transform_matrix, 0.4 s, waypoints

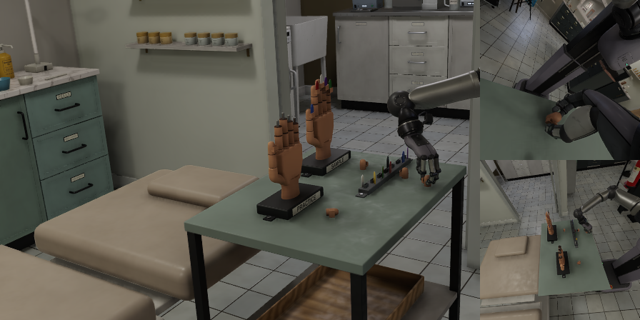R 353 -276 880, -1 0 -100, -82 58 0, 19, tips 13 23 105, 20 55 105, 5 54 106, -8 34 55. Base. Camera -180 1204 1468, 57 -76 -31, -81 -58 -8
matrix: -0.577 -0.817 -0.005 0.353 -0.817 0.577 -0.002 -0.276 0.004 0.003 -1.000 0.880; gripper: 0.019; thumb: 0.013 0.023 0.105; index: 0.020 0.055 0.105; middle: 0.005 0.054 0.106; ring: -0.008 0.034 0.055
base: 0.000 0.000 0.000

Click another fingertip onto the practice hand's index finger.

matrix: -0.578 -0.816 -0.005 0.353 -0.816 0.578 -0.002 -0.276 0.004 0.003 -1.000 0.886; gripper: 0.016; thumb: 0.013 0.027 0.104; index: 0.020 0.051 0.105; middle: 0.005 0.051 0.105
